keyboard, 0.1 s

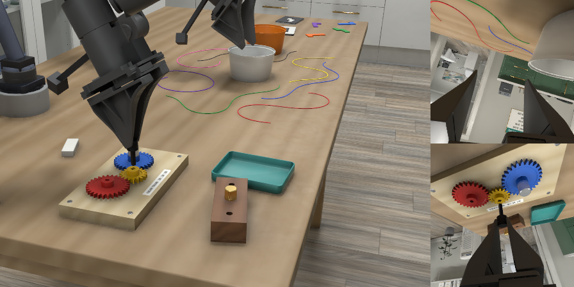R -116 314 709, 47 86 -20, 42 -2 91, 15. L 70 292 1175, 74 56 -35, 35 12 93, 75. Camera 394, 1 41 91, 100 -2 0

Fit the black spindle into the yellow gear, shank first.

R> x10
